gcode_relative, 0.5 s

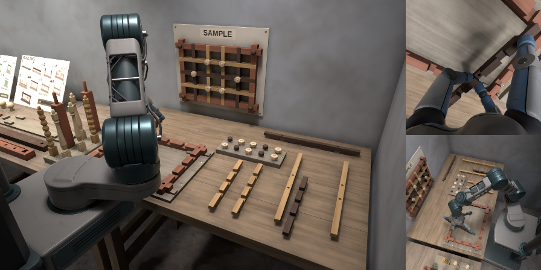R 438 170 887, -1 7 -100, 12 99 7, 9, tips 0 -14 156, 116 0 145, 0 14 157, -117 0 144. Base. Camera -240 -612 1410, 71 51 -48, 56 -82 -3

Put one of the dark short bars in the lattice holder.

G91 G1 X-46.0 Y33.1 Z-15.3 A0.8 B0.3 C11.8 S0.0
